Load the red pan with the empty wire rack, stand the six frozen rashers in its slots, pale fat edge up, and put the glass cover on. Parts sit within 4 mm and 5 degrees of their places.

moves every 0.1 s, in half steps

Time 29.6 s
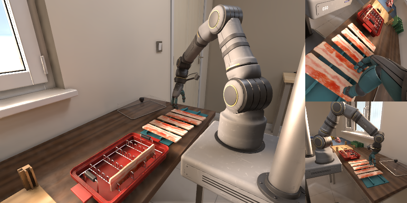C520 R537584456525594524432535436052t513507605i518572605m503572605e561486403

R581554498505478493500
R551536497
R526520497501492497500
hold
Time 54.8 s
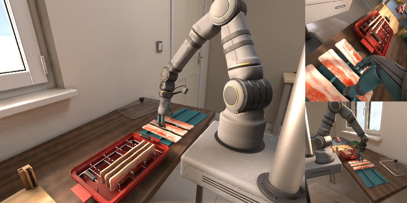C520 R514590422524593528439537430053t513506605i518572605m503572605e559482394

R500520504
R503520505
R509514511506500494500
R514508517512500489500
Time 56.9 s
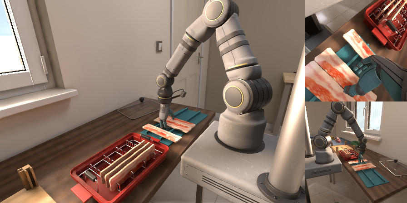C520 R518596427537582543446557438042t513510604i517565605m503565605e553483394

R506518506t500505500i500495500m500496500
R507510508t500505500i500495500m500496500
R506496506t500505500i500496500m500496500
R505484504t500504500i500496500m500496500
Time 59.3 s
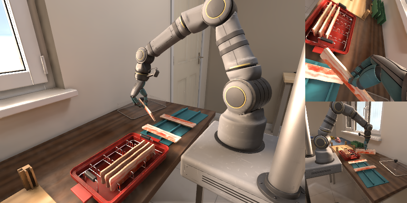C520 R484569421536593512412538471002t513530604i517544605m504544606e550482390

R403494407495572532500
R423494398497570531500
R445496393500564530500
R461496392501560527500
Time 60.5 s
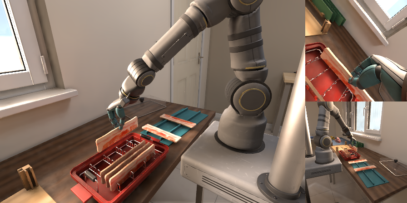C520 R468570374502600499414502551002t513530604i517544605m503544605e554477368

R513520436505524509500
R511518453504518507500
R506512474
R502506487
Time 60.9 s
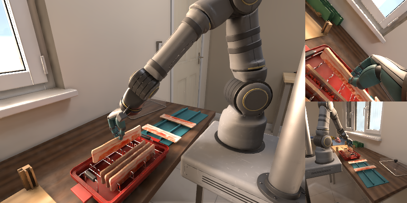C520 R469573365498600502420497560002t513530604i517544605m503544605e552477366

hold
hold
hold
R501510502500494496500
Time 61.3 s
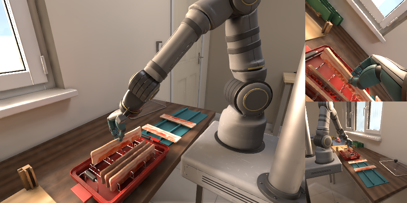C520 R469574364498600502420497560002t513530604i517544605m503544605e551477365

R501522502498490492500
R501534502498490492500
R501538502
R501538502
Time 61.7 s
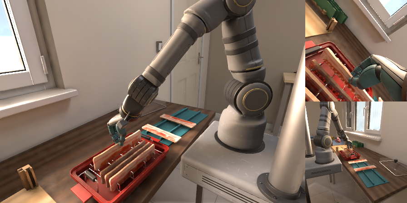C520 R469579364501600501418500557002t513530604i517544605m503544605e549478366

R501536502
R501534502
R501534502
R501532502
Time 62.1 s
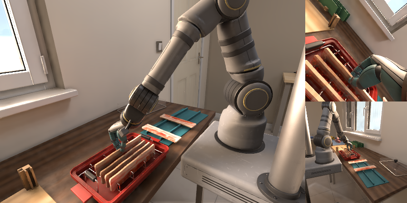C520 R470585364502600501418500557002t513530604i517544605m503544605e544480366

R501528502
R501520502
hold
hold
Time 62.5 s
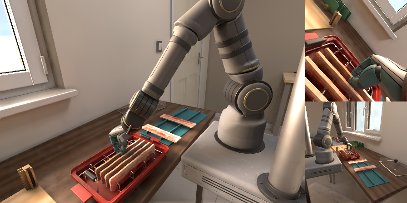C520 R470588364501600501417500556002t513530604i517544605m503544605e542481365

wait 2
R499500503t500505499i500497499m500498499
R499498503t500499500i500499500m500499500
Ri500501500m500501500
R499496503t500499500i500502500m500502500
R499486503t500498500i500503500m500503500
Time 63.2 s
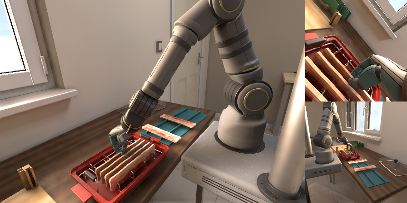C520 R469587364501600501418500557005t513528605i517546605m503545606e542481365

R499474503t500497500i500503500m500503500
R497458504t500492500i500510500m500511500
R499448507500496500500t500487500i500515500m500516500
R512446521497486495500t500483500i500519500m500515500
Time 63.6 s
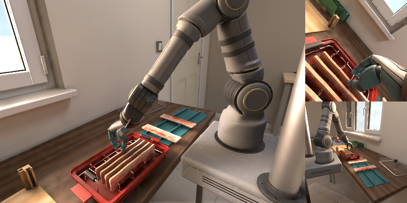C520 R469582364501600501417500556020t513522605i517554605m503554606e545479366

R527450540494476489500t500484500i500517500m500516500
R539460554492466486500t500490500m500512500
R542468559492464486500i500506500
R542478559493464488500
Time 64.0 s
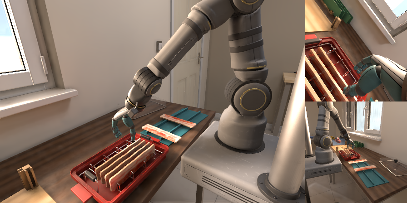C520 R474575371508600498410508543051t513507605i517571605m503571606e556476367

R542486559496464489500
R542492559496466489500
R543496561496464489500
R549500569497462486500
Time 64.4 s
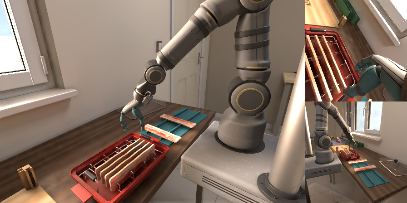C520 R481574380515599498405515526053t513507605i518571606m503572606e562476368

R556502576498458483500
R563504584497452481500
R568506590497446479500
R576508600499442478500
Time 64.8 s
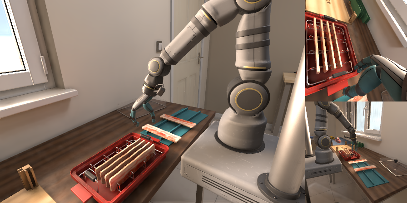C520 R491574393525597501403525502053t513507605i518572606m503572606e563475370

R582508608503436476500
R592508616505432472500
R596510620507430471500
R597512622511430471500
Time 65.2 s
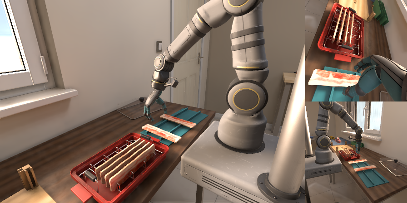C520 R505576411535593513412538470053t513507605i518572606m503572606e559476374

R595518619512432473500
R586528606514438476500
R574538589512446480500
R559550570512456484500
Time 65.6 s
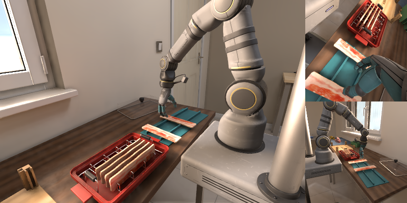C520 R519579428539586532433551446053t513507605i518572606m503572606e554478380

R544556555509466488500
R531550540508476493500
R522538527506484494500
R513524516
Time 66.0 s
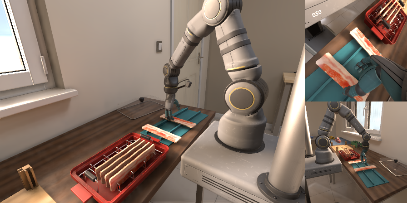C520 R525587436538583542445556438053t513507605i518572606m503572606e550481386

hold
hold
hold
hold
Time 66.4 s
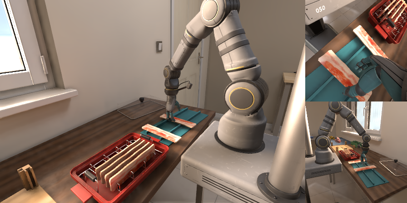C520 R526589437538582543446558438053t513507605i518572606m503572606e549481387

R500516500t500503500i500498500m500497500
R498530501t500505500i500496500m500495500
R498542501i500496500m500495500
R499544503t500504500i500495500m500495500
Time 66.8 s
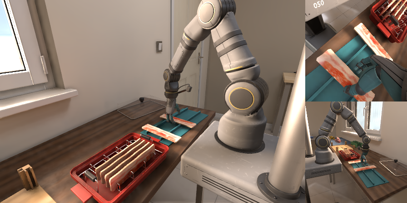C520 R526593437538582543447558438045t513511605i517568606m503567606e548482388

R502536504t500504500i500495500m500494500
R505526504t500504500i500495500m500494500
R506516506t500504500i500494500m500494500
R507508508t500504500i500494500m500494500
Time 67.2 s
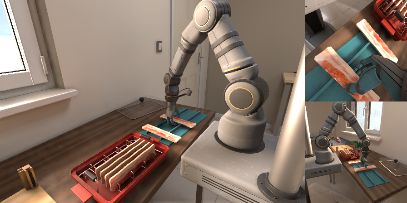C520 R527597437538582543446557438033t513515605i517560605m503560606e546484391

R506496506t500504500i500495500m500494500
R503484505t500504500i500495500m500494500
R502474504t500505500i500495500m500494500
R504472503t499505500i500494500m500494500
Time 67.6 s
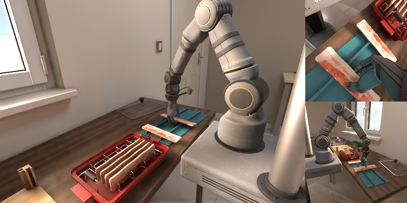C520 R527595438538582543446557438022t513519605i517555605m503553606e546484391

R506474506t499506500i500494500m500494500
R507476508t500506500i500494500m500494500
R507482508t500506500i500494500m500494500
R505488509t500506500i500494500m500494500
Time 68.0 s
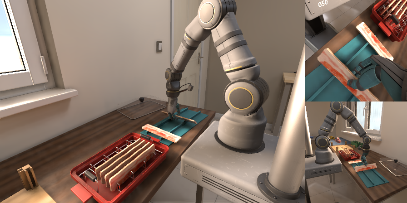C520 R528592439538582543446557438009t513526605i517548606m503547606e548482389

Rt500506500i500494500m500494499
R502494504t500506500i500494500
R497484499498502501500t500502499i500497499m500498499
R491470496497506504500t500506498i500496498m500497498
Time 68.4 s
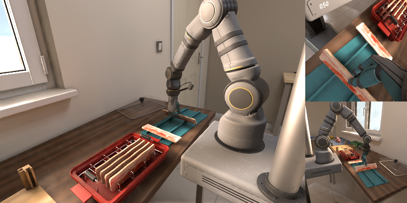C520 R528590439538582543446557438003t513528605i517543606m503544606e549482389

R480442488496514505500t501511496i500495497m500496498
R469416481494522506500t502514495i500496498m501496498
R457402471491530509500i500497498
R444402460489536513500i499497498
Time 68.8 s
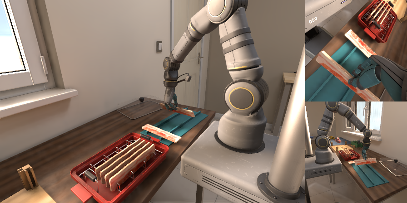C520 R523578436539585536437553444002t512528605i518542605m504543606e553479384

R425422443486546517500i499497498m500496498
R405444427486556519500i499497498
R391466410486564524500
R383480396488570527500
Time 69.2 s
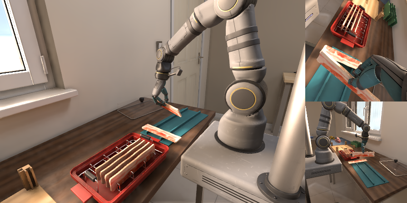C520 R508569424538591518417542463002t512528605i517542605m503543605e557477378

R383488387489572529500
R384492381491572533500
R394494383494570531500
R406496388496566530500
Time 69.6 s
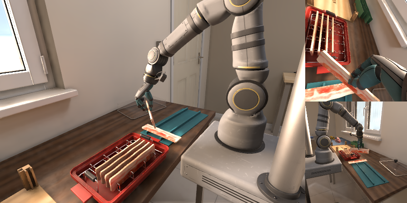C520 R490568405527596502404527497002t512528605i517542605m503543605e560476373

R421496398499558528500
R432498405502552524500
R438496413503546521500
R443496417502544520500
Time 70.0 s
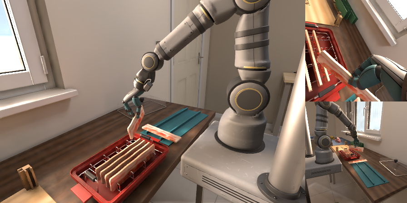C520 R479568390514599498404515524002t512529605i517542605m503543605e562476369

R448500422503540519500
R454504425503538519500
R459508429504536516500
R461510433504536516500
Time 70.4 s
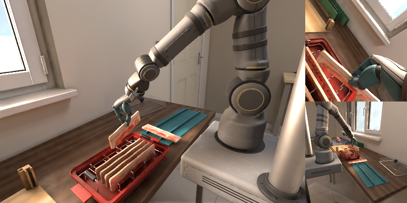C520 R471569378506600498410506544002t512529605i517542605m503543605e559476368

R462518439506534515500
R465522444506532515500
R473522455505526513500
R480518468503520510500
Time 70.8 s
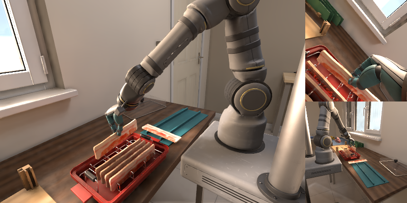C520 R466572369499600501418498558002t512529604i517542605m503543605e552477367

R488510482
R495506491502506504500
hold
hold
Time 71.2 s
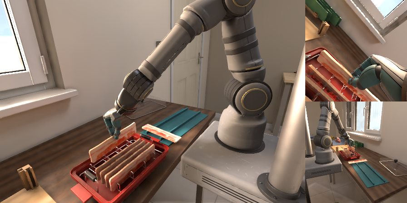C520 R465573367497600502421496561002t512529604i517542605m503543605e549478367

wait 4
R500500504
hold
R502500504499500498500
hold
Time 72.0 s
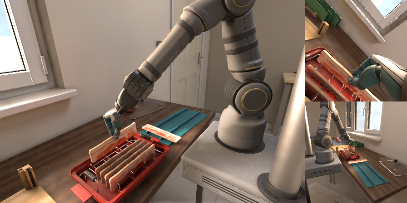C520 R465574367497600502421496561002t513529604i517542605m503543605e549478367

hold
hold
hold
R499512503498502505500
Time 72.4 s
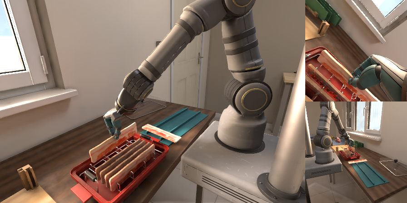C520 R465574367497600502421497561002t513529604i517542605m503543605e549478367

R497526504498504508500
R499538503498504508500
R499542503i500495498m500497499
R501540502
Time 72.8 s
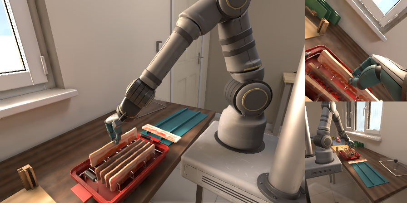C520 R465579368494600501422494562002t513529604i517542605m503544606e546479367

R500536500
R501536502
R501534502
R499532503
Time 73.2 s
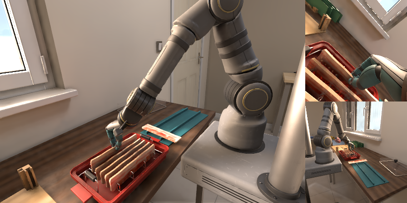C520 R465585368493600501422494562002t513529604i517542605m503543606e541481367

R501528502
R501518502
R501510502
hold
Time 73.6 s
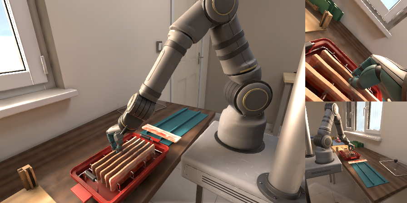C520 R465588368493600501422494562002t513529604i517542605m503543606e539482366

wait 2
Rt501506498i500498499m500498499
R498498501t501500500i500501500m500499500
Rt500499500m500501500
R498496501t500499500i500502501m500502500
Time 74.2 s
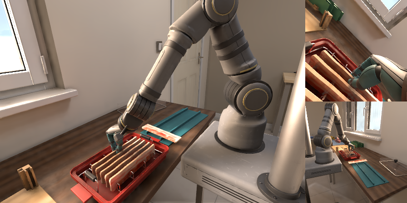C520 R465588368493600501422494562004t513527605i517542605m503543606e538482366

R499486503t500499500i500503501m500503500
R499474503t500498500i500505501m500504500
R497458504t500492500i500514501m500511500
R502446508497504499500t500488499i500518499m500515499
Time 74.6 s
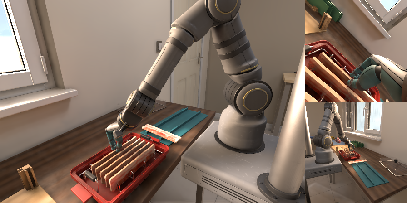C520 R464585368493600501422494562011t512524605i517546607m503548606e541481367

R518438529494522494500t500484499i500519499m500514499
R540438551489542488500t500483500i500520499m500516500
R555452566483558482500t500489500m500513500
R562470571478566480500t500495500i500508499
